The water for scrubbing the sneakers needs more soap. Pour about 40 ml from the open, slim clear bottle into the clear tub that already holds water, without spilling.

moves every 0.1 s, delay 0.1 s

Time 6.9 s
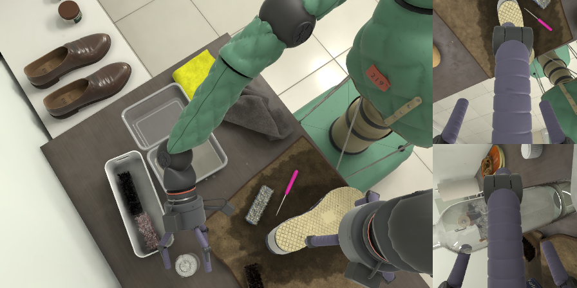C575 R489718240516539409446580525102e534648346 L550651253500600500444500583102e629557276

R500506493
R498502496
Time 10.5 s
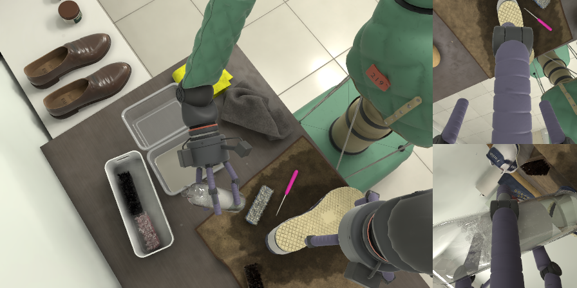C575 R504702275521528407520592533066e528615373 L550651253500600500444500583102e629557276

R518506540498503477500
R517506536498502479500
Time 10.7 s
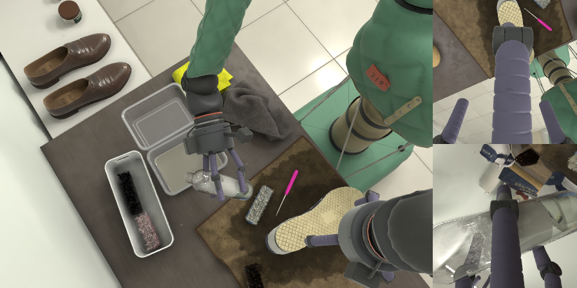C575 R507703282522525406533589531066e527616377 L550651253500600500444500583102e629557276

R514505532498501481500
R512503526498500484500
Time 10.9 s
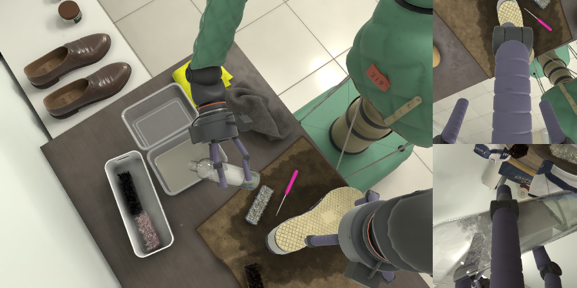C575 R510704288524521405543585530066e526617380 L550651253500600500444500583102e629557276

R510502522499500486500
R509501516499500489500
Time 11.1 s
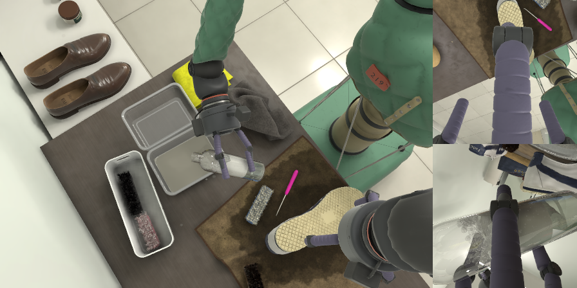C575 R512705292526518405551581529066e526618383 L550651253500600500444500583102e629557276

R506500512499500492500
R505499507499500495500
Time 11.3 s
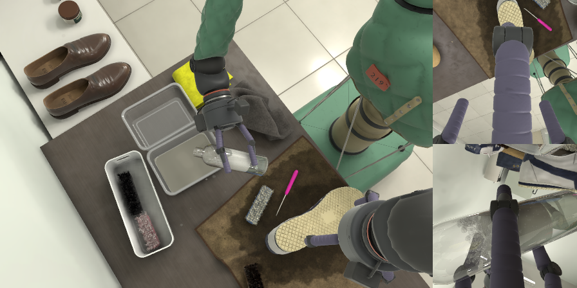C575 R513705294526516405556578528066e525619384 L550651253500600500444500583102e629557276

hold
hold
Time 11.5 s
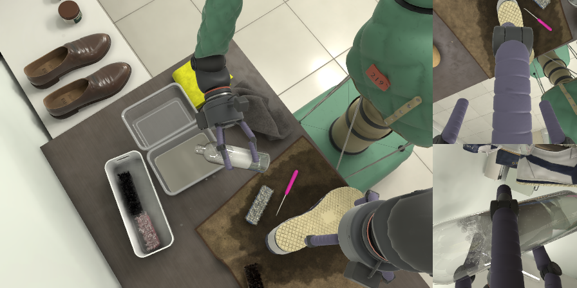C575 R513705295527514405558576528066e525619385 L550651253500600500444500583102e629557276

hold
hold
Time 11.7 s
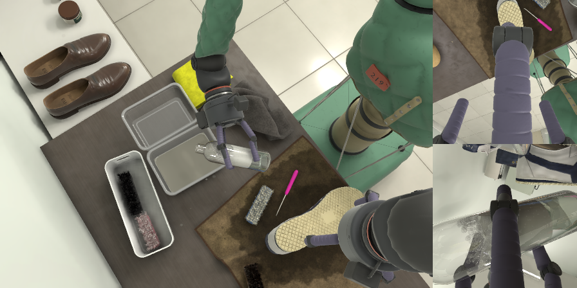C575 R513705296527514405559576528066e525620385 L550651253500600500444500583102e629557276

hold
hold
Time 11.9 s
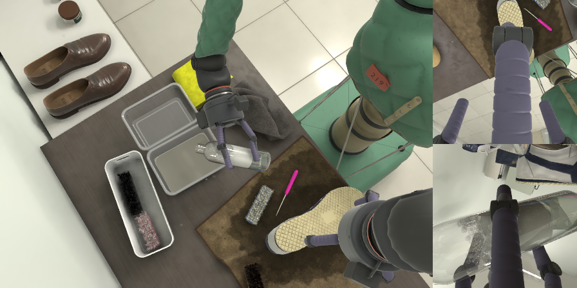C575 R513705296527514405559576528066e525620385 L550651253500600500444500583102e629557276

R500499499
hold
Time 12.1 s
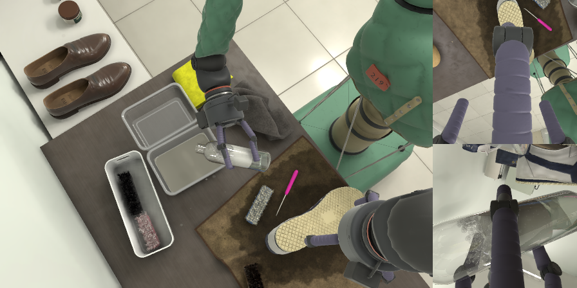C575 R513705296527514405559576528066e525620385 L550651253500600500444500583102e629557276

hold
hold
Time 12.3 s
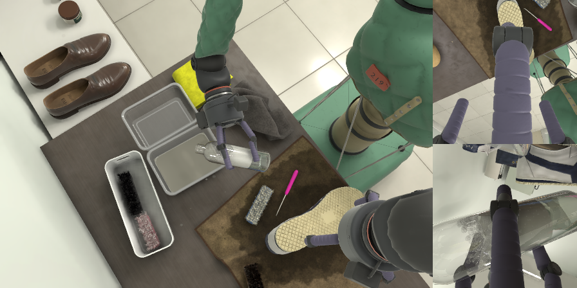C575 R513706295527514405559576528066e525620385 L550651253500600500444500583102e629557276

hold
R501498500500500496500
